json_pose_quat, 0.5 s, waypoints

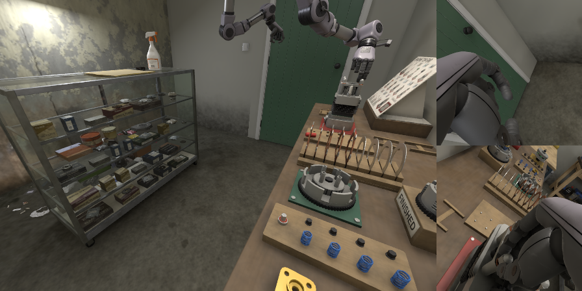R 444 -371 1034, 0 0 -100, -77 -64 1, 8, tips 14 34 124, 21 58 126, 5 55 125, -12 43 56, -28 40 51. L 430 315 1196, 0 0 -100, -100 0 0, 13, tips 15 -27 109, 23 -66 110, 5 -43 74, -11 -40 66, -27 -37 59. Base. Camera -475 -995 1143, 30 84 -46, 94 -33 1
{"right": {"position": [0.444, -0.371, 1.034], "rotation": [0.003, 0.906, -0.423, -0.001], "gripper": 0.008, "thumb": [0.014, 0.034, 0.124], "index": [0.021, 0.058, 0.126], "middle": [0.005, 0.055, 0.125], "ring": [-0.012, 0.043, 0.056], "little": [-0.028, 0.040, 0.051]}, "left": {"position": [0.430, 0.315, 1.196], "rotation": [0.002, 0.708, -0.706, -0.001], "gripper": 0.013, "thumb": [0.015, -0.027, 0.109], "index": [0.023, -0.066, 0.110], "middle": [0.005, -0.043, 0.074], "ring": [-0.011, -0.040, 0.066], "little": [-0.027, -0.037, 0.059]}, "base": [0.000, 0.000, 0.000]}

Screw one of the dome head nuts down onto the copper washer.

{"right": {"position": [0.446, -0.371, 1.035], "rotation": [0.000, 0.964, -0.266, 0.000], "gripper": 0.020, "thumb": [0.014, 0.027, 0.124], "index": [0.022, 0.067, 0.126], "middle": [0.005, 0.065, 0.125], "ring": [-0.012, 0.042, 0.058], "little": [-0.028, 0.040, 0.053]}, "left": {"position": [0.431, 0.315, 1.196], "thumb": [0.015, -0.027, 0.108], "ring": [-0.012, -0.040, 0.065], "little": [-0.027, -0.038, 0.059]}}
